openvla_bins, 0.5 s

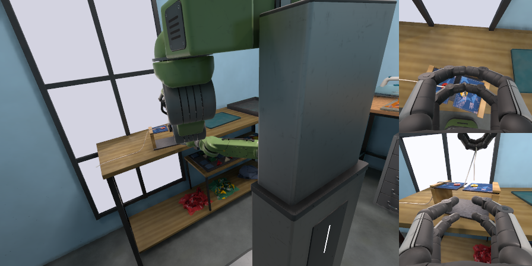R -94 10 1045, -62 -20 76, 78 -32 54, 23, tips 18 -19 146, 18 19 146, -18 19 146, -18 -20 146. L -196 -174 1155, -22 60 77, 83 -30 48, 0, tips 18 6 131, 18 -5 132, -18 -6 132, -18 7 132. Base. Camera 1290, -11 -92 -38

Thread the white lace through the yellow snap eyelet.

128 128 128 128 128 128 46 128 128 128 128 128 128 128 128 128 128 128 128 128 128 128 128 128 128 0 128 128 128 128 128 128 128 128 128 128 128 128 128 128 128
